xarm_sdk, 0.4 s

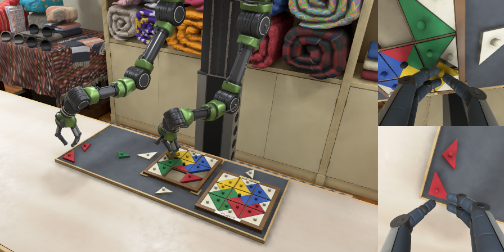R 701 -391 999, 1 0 -100, -42 91 0, 20, tips 0 -19 145, 12 18 146, -12 18 146. L 482 22 967, -25 6 -97, -29 -96 2, 2, tips 0 11 145, 12 -11 148, -12 -5 145. Base. Camera 1616 678 1809, -79 -40 -48, -46 89 3
right.set_servo_cartesian([700.9, -390.6, 998.9, -179.8, 0.3, -155.3])
right.set_gripper_position(133)
right.move_thumb(0.0, -18.8, 145.4)
right.move_index(11.5, 18.3, 146.4)
right.move_middle(-11.5, 17.5, 146.2)
left.set_servo_cartesian([481.8, 21.8, 966.7, 178.8, 14.8, -17.3])
left.set_gripper_position(17)
left.move_thumb(0.0, 11.3, 145.3)
left.move_index(11.5, -11.4, 147.5)
left.move_middle(-11.5, -5.0, 145.1)
base.move(0.0, 0.0, 0.0)

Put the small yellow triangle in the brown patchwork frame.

right.set_servo_cartesian([700.7, -390.7, 999.0, -179.8, 0.3, -155.3])
right.move_index(11.5, 18.4, 146.3)
right.move_middle(-11.5, 17.6, 146.2)
left.set_servo_cartesian([487.4, 20.3, 959.1, 177.8, 14.1, -18.6])
left.set_gripper_position(0)
left.move_thumb(0.0, 8.3, 144.3)
left.move_index(11.5, -3.4, 144.5)
left.move_middle(-11.5, -5.3, 144.9)
base.move(0.2, 0.0, 0.0)
